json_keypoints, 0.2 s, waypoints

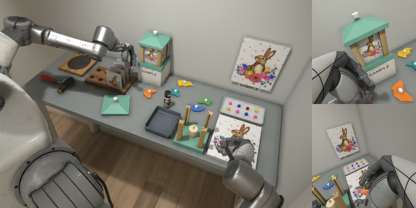R 571 -327 210, 25 70 -67, 94 -34 0, 30, tips 15 27 134, 25 74 135, 6 74 135, -11 74 131. L 685 284 166, 8 -22 -97, -94 -34 1, 15, tips 16 -35 135, 25 -66 135, 7 -66 135, -11 -43 71. Base. Camera 38 -484 892, 52 48 -71, 69 -72 3
{"right": {"points": [540.7, -410.9, 290.1, 547.7, -318.7, 209.6, 594.9, -335.9, 209.7], "thumb": [14.7, 27.3, 134.1], "index": [24.6, 73.7, 135.1], "middle": [6.4, 74.1, 134.9], "ring": [-11.2, 74.2, 131.4]}, "left": {"points": [675.4, 311.3, 283.0, 668.3, 278.4, 166.6, 700.9, 290.4, 166.4], "thumb": [15.9, -35.0, 134.6], "index": [25.3, -65.6, 135.2], "middle": [6.6, -66.1, 135.2], "ring": [-10.7, -43.4, 71.4]}, "base": [0.0, 0.0, 0.000]}

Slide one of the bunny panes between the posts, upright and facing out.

{"right": {"points": [540.7, -410.8, 290.1, 547.7, -318.7, 209.5, 594.9, -335.9, 209.6], "thumb": [14.3, 27.4, 134.1], "index": [24.6, 73.3, 135.3], "middle": [6.4, 73.6, 135.4], "ring": [-11.2, 74.1, 131.4]}, "left": {"points": [690.7, 368.6, 280.2, 687.4, 327.8, 166.0, 719.7, 340.0, 166.0], "thumb": [15.8, -35.2, 134.0], "index": [25.3, -65.6, 135.3], "ring": [-10.7, -43.4, 71.7]}}
